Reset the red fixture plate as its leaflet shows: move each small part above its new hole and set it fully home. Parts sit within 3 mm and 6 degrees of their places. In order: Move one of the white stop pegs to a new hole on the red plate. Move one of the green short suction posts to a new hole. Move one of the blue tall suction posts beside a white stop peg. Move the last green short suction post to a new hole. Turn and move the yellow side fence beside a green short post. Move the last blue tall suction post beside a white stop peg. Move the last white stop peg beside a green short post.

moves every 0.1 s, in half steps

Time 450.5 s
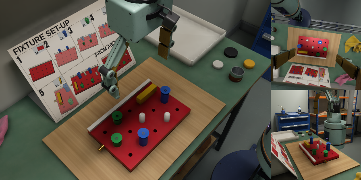C551 R503629369500600500431500428176e597473371

R500500500500500500460
R508510503500490500460
R521526508500476500460
R535544514500468500460
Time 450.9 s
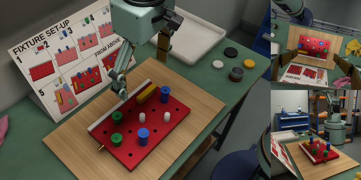C551 R505632369500600500437500422159e596473371

R543558517499466501460
R549568520499464501460
R550572521501464501460
R549572520503464500460
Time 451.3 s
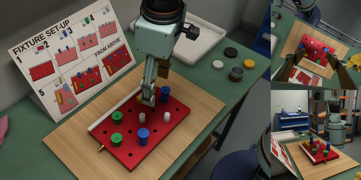C551 R516648374499600499462499407094e594473373

R546574517501466499460
R542578515501466499460
R538580514500464500461
R529572511501464501500
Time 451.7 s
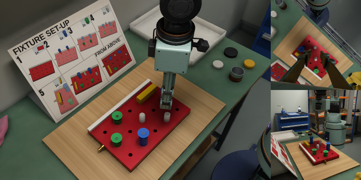C551 R524664377500600499488499401037e586477375

R515560507501466501500
R507540502501474499500
R503522500
R500508500
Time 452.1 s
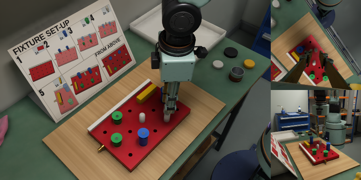C551 R526672377500600500503500400033e578481376

hold
hold
hold
R500502500
R500516500
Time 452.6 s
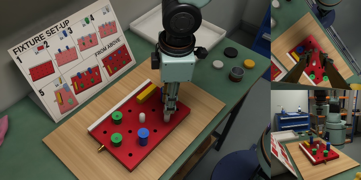C551 R526672378500600500503500400033e577481375

R500532500
R500552500
R501564499
R501558499
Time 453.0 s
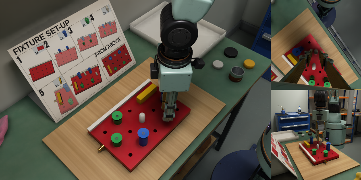C551 R526683377501600500502500400033e567487376

R500542500
R501520501
hold
hold
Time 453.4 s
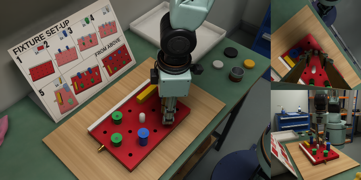C551 R526687378500600500502500400033e562490376

hold
R500500500500500500466
hold
hold
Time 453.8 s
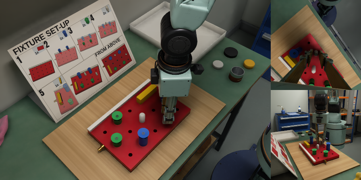C551 R526687378500600500502500400026e562490376

hold
hold
hold
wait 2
R500482500
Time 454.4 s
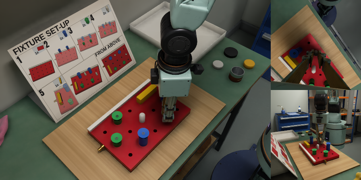C551 R526687378500600500502500400019e562490376

R499464499
R493444501
R479436507
R454442516500500500500
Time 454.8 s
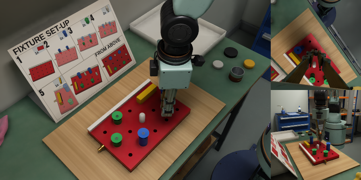C551 R525679378499600500502500400019e572484376

R430458522
R414478526
R410494527
R407514527
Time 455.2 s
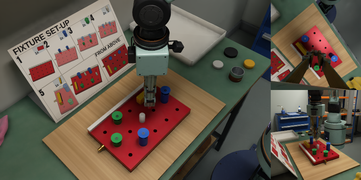C551 R508671383501600499502499400019e569486379

R416532525
R436542520
R460544513
R480536508
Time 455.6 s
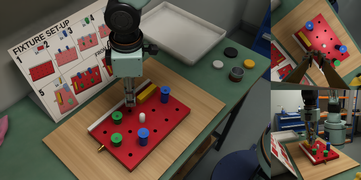C551 R495678387501600499502499400019e557494381

R494524503
hold
hold
R500500500
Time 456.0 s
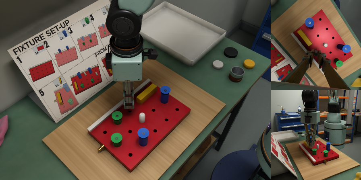C551 R494681387499600500502500400019e555495381

hold
R500502500
R500510500
R500518500
R499522501
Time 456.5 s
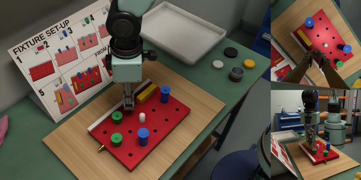C551 R494683387500600500502500400019e553497382

R500522500
R500520500
R500518500
R500510500
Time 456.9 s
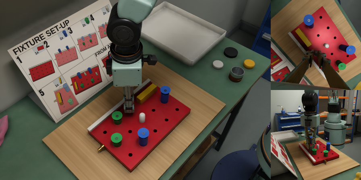C551 R494687387500600500502500400019e550499382

hold
hold
R500506500500500500529
hold
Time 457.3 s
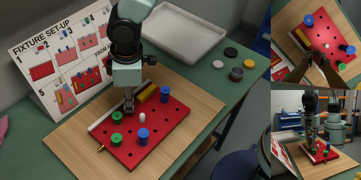C551 R494687387500600500502500400018e550499382

hold
hold
hold
hold
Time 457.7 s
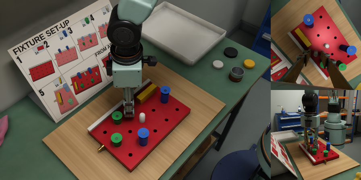C551 R494688387500600500502500400048e550499382

hold
hold
R499476499
R494452494
R485430481
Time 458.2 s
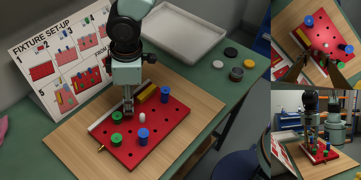C551 R493683387499600500502500400048e553497381

R470434468
R456468454
R450510448
R464550462
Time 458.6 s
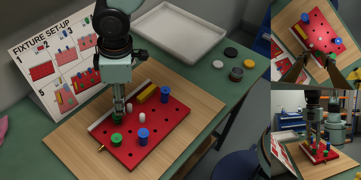C551 R485676378500600501502501400048e554495376

R486560483
R497550497
R500536500
hold
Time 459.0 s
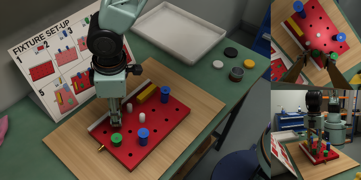C551 R484686376500600500502500400048e547502375

R501504501
hold
hold
R500502500500500500460
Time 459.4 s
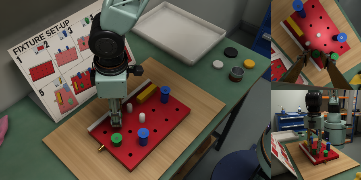C551 R484687376500600500502500400048e546502375

R500500500500500500460
R499500499500500500460
R500500500500500500464
hold
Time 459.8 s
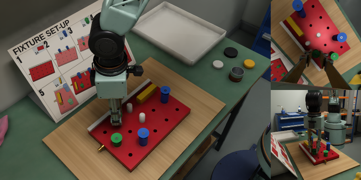C551 R484687376500600500502500400033e546502375

R500500500
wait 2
R500482500
R503462500
R508440500
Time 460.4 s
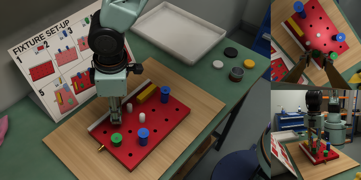C551 R484683376499600500502500400033e549500375

R518432502
R545434501
R571444502
R588464502
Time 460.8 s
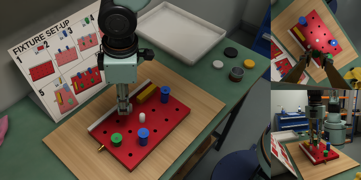C551 R490671376499600500502500400033e563490375

R593480502
R596498503
R596510503
R590528502
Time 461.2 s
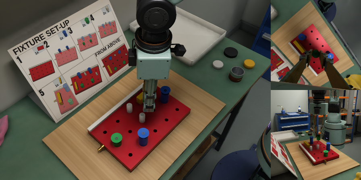C551 R512669377498600500502500400033e574483375

R582540502
R559550502
R537550501
R516538502
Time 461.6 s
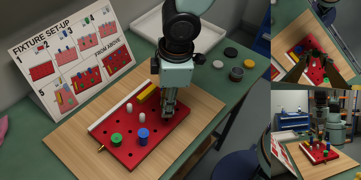C551 R525678377499600500502500400033e571484376

R506522500
R501508499
hold
R500500500
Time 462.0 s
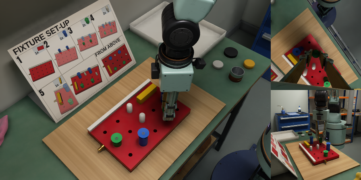C551 R526681377500600500502500400033e568486376

hold
hold
R500508500
R500516500
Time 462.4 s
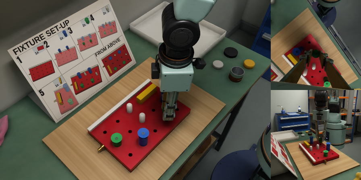C551 R526681377500600500502500400033e568487376

R500522500
R500520500
R500520500
R500518500
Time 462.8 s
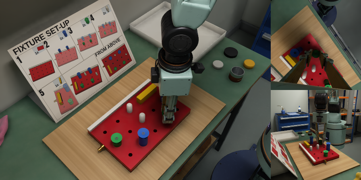C551 R526686377500600500502500400033e563489376

R500512500
hold
hold
R500506500500500500514
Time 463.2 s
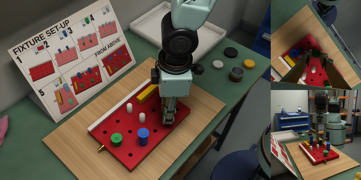C551 R526687377500600500502500400033e562490376

hold
hold
hold
hold
hold
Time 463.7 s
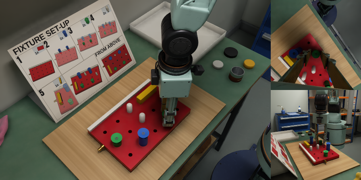C551 R526688377500600500502500400048e562490376

R500478500
R499452499
R493428493
R482420481
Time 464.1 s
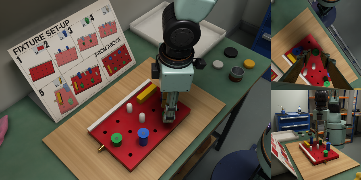C551 R526681377499600500502500400048e570485375

R467428465
R453444448
R441472438
R435490432
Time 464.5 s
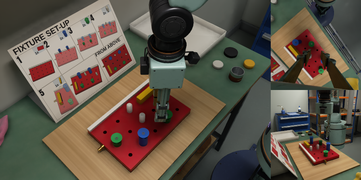C551 R518668369499600501502501400048e577481369

R438514435
R444532440
R467552462
R488560484
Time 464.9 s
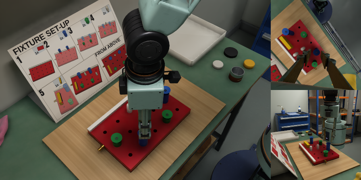C551 R506673356501600502502502400048e567488362

R499552499
R500532500
R503514500
hold
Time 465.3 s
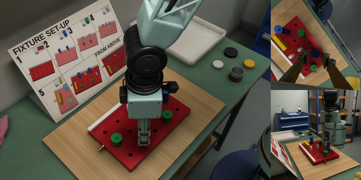C551 R505680356500600500502500400048e561491362

hold
hold
R497500500500500500460
R500500500500500500460
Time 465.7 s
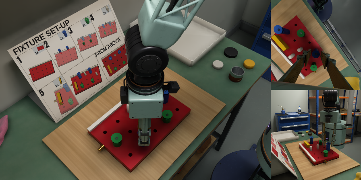C551 R506680356500600500502500400048e561491362

R500500500500500500460
R500500500500500500460
R499500499500500500490
R500500500500500500490
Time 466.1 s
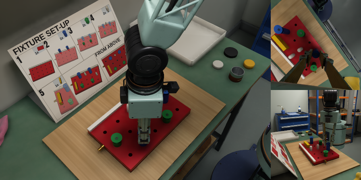C551 R506680356500600500502500400034e561491362

R500500500500498500490
hold
hold
hold
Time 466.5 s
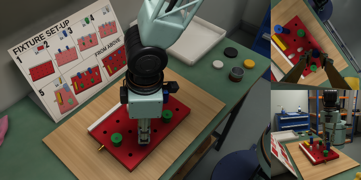C551 R506680356500600500503500400034e561491362

hold
R500484500
R500464500
R500440500
R496432504
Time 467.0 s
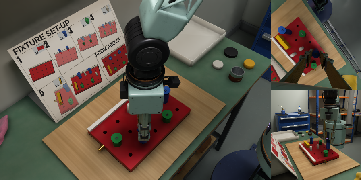C551 R505674356499600500503500400034e566488362

R478438523499500499500
R455456543
R438480559
R432498562
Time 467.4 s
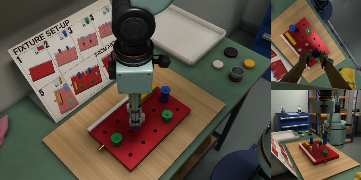C551 R498664363501600499503499400034e569486368

R433518563
R438532559
R454542544
R471544528
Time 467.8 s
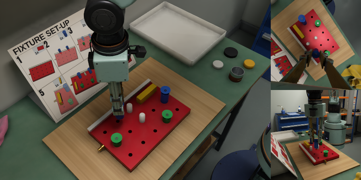C551 R486668374502600498503498400034e558493374

R487536512
R496524504
hold
hold
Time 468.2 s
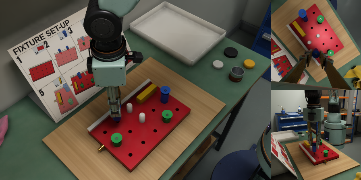C551 R484674376500600500503500400034e555495375

R500500500
hold
R500502500
R501508501
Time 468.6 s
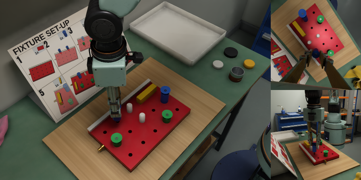C551 R484675376500600500503500400034e555495375

R501516501
R500522500
R500522500
R500520500
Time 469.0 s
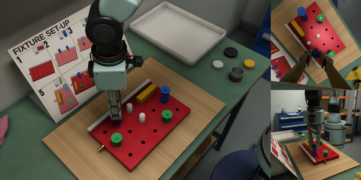C551 R484679376500600500503500400034e552498375

R500516500
R500510500
hold
hold
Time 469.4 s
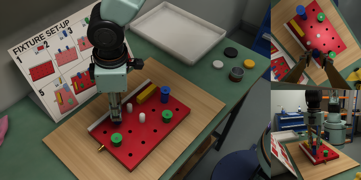C551 R484680376499600500503500400034e551498375

R500506500500500500514
hold
hold
hold
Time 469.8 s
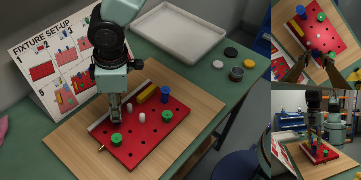C551 R484681376499600500503500400046e550499375

R500500500
hold
hold
hold
R500476500
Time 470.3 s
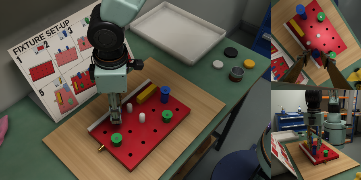C551 R484681376499600500503500400048e550499375

R500450497
R500426483
R500428462
R502456432
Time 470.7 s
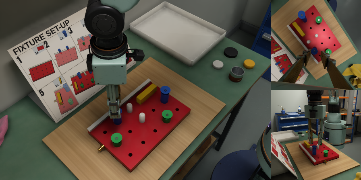C551 R484668373499600500503500400048e559492373

R504496411
R501544417500500497500
R502572435
R501582466
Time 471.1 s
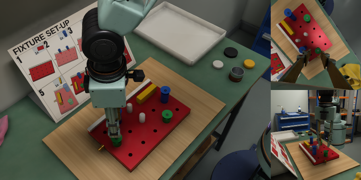C551 R484674357500600501503501400048e555495363

R502576484
R501558499
R500536500
R500514500
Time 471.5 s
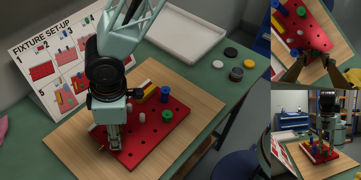C551 R484686355500600500503500400048e547502361

hold
hold
hold
R500500500500500500460
